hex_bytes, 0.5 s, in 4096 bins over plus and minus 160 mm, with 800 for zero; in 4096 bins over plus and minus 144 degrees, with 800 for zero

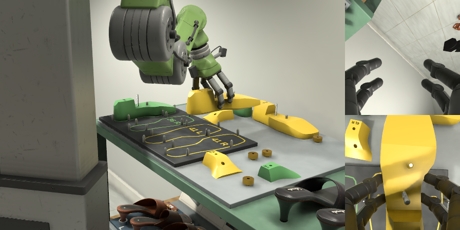R 130 350 1296, 33 93 14, 59 -8 -80, 60, tips 19 -36 146, 18 40 146, -18 34 146, -18 -34 146. L -379 321 1506, 4 85 53, -100 2 5, 65, tips 18 41 147, 18 -41 146, -18 -41 146, -18 41 146. Base. Camera 474, 0 29 96, 100 0 0

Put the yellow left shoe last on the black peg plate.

32C5C27057FF802800A498008008008008008008008008008008008008008008008008008007A0800800800800800800800800800800800800800800800
